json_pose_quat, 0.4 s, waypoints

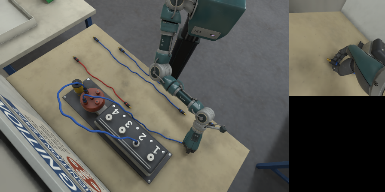R 594 112 15, 1 9 -100, 98 -19 0, 11, tips 15 35 124, 23 61 125, 6 61 124, -9 40 60, -20 39 55. Base. Camera 808 -208 930, -43 1 -90, -22 97 12
{"arm": {"position": [0.594, 0.112, 0.015], "rotation": [0.030, -0.771, -0.636, -0.034], "gripper": 0.011, "thumb": [0.015, 0.035, 0.124], "index": [0.023, 0.061, 0.125], "middle": [0.006, 0.061, 0.124], "ring": [-0.009, 0.040, 0.060], "little": [-0.020, 0.039, 0.055]}, "base": [0.000, 0.000, 0.000]}

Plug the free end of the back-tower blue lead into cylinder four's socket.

{"arm": {"position": [0.594, 0.112, 0.019], "rotation": [0.028, -0.768, -0.639, -0.032], "gripper": 0.000, "thumb": [0.018, 0.061, 0.113], "index": [0.021, 0.047, 0.120], "middle": [0.005, 0.049, 0.119], "ring": [-0.010, 0.041, 0.057], "little": [-0.021, 0.040, 0.052]}}
